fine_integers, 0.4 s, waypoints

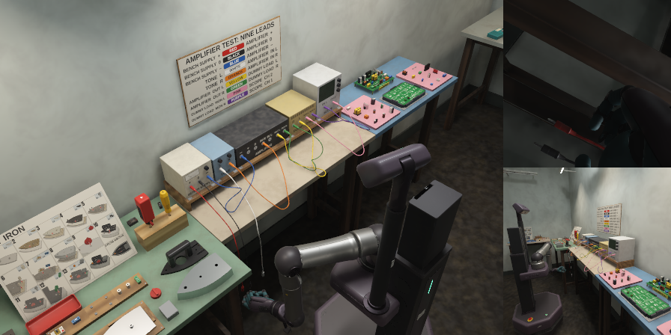R 404 333 464, 89 -40 -23, 40 91 0, 18, tips 17 24 107, 17 70 108, 6 44 74, -10 40 66, -21 39 60. Base. Camera -492 981 2113, 60 -47 -65, -65 -75 -6
40442,33322,46387,3721,17705,-3001,1780,1656,2403,10685,1682,6983,10804,645,4384,7402,-1002,4010,6588,-2098,3869,5970,0,0,0

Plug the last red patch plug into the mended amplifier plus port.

44850,34279,45036,4345,17786,-2723,1789,1670,2308,10685,1661,6963,10794,644,4384,7412,-1009,4015,6587,-2066,3859,5963,-7,29,1
